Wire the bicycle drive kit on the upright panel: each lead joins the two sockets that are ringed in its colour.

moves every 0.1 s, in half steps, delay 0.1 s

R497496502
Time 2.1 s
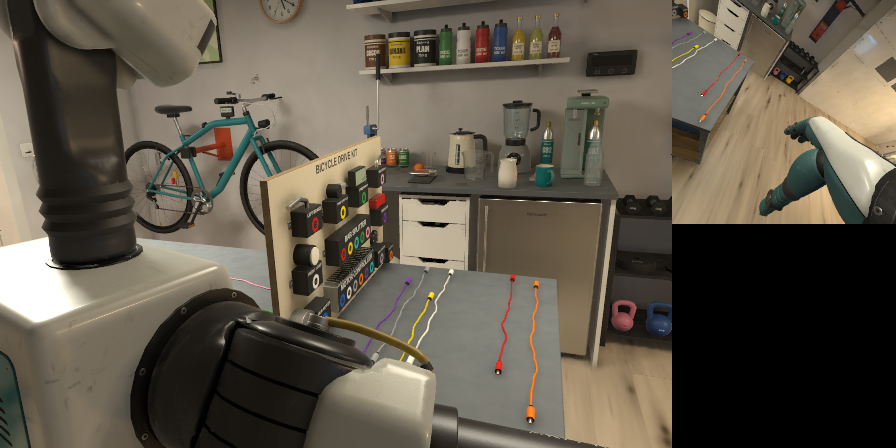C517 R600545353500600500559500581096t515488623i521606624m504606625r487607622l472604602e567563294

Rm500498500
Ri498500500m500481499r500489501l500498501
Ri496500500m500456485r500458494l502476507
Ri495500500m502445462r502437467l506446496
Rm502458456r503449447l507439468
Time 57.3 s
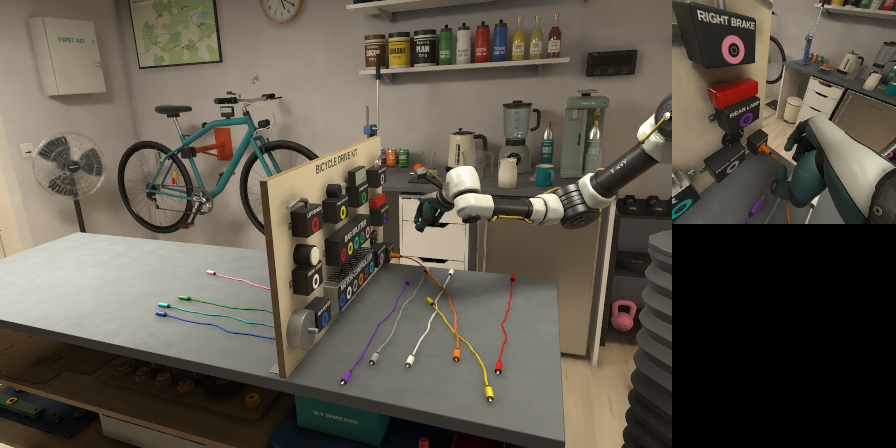C517 R551602568455588516508486599011t517528606i518566608m507543574r490540566l479539560e649585542

B520529500
R496494486502500499500 B528541500
B531546500
B530545500
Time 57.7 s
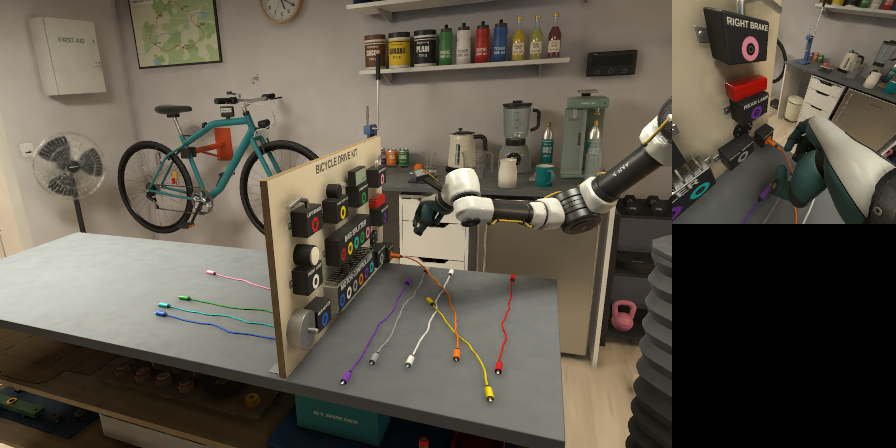C517 R548602558454588516509486599011t517528606i518566608m507543574r490540566l479539560e644586530

B526539499
B519527499
B508512500
hold
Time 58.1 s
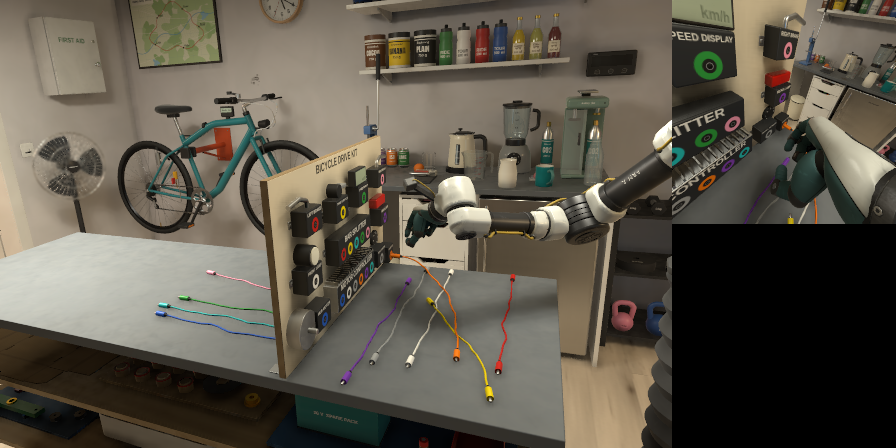C517 R540602537455588517509485599011t517528606i518566608m507543574r490540566l479539560e638585513

hold
hold
hold
hold
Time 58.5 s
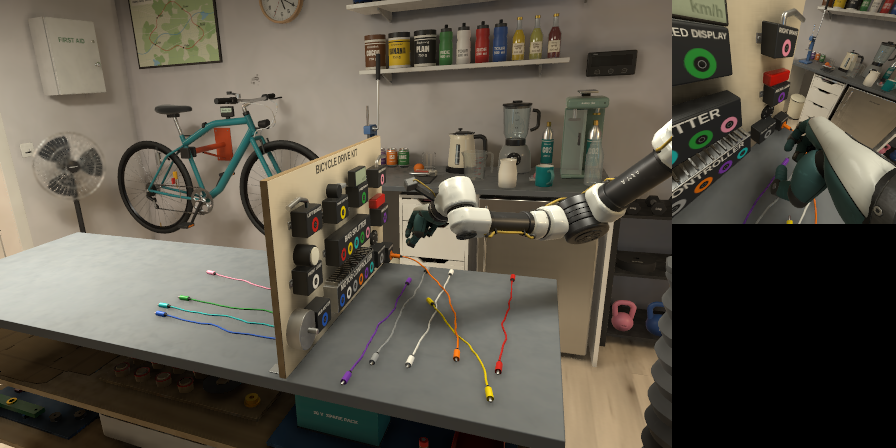C517 R541603540455588516509486599011t517528606i518566608m507543574r490540566l479539560e638585513

hold
hold
hold
hold
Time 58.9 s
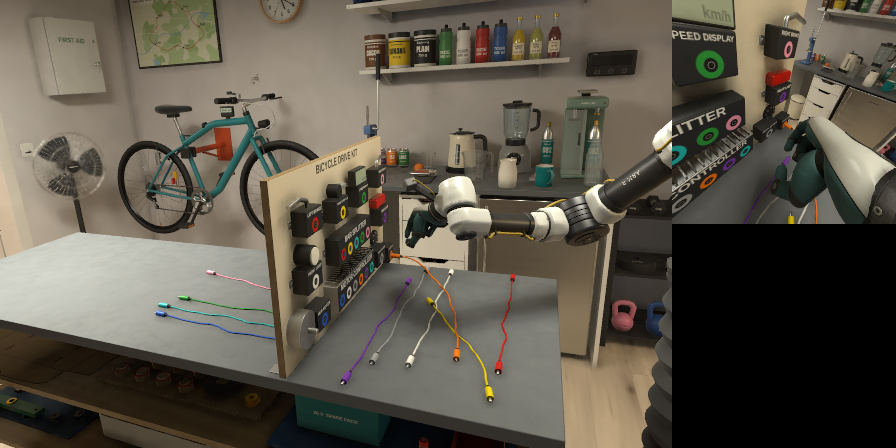C517 R540602538455588516508486599011t517528606i518566608m507543574r490540566l479539560e637586512

hold
R502500487500494500500
R501504478499490498500
R503510470499484498500
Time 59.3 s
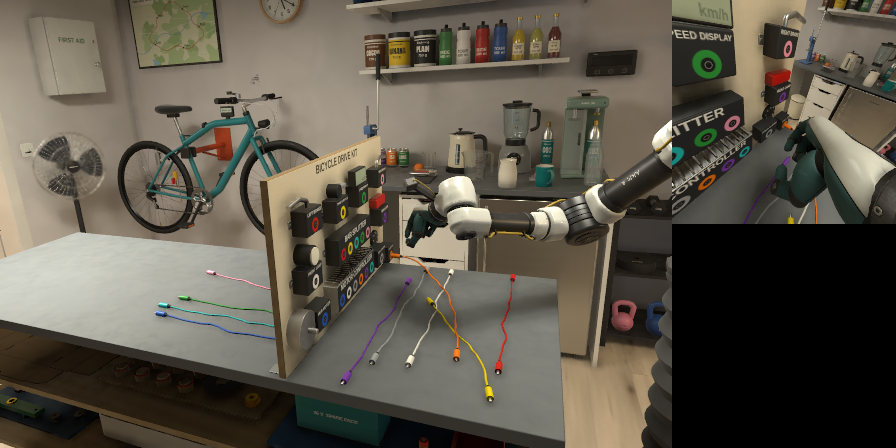C517 R540603538455588516507486599011t517528606i518566608m507543574r490540566l479539560e638586513

R506512466499480498500
R507516456497474499500
R508520447496468498500
R510524438495464496500
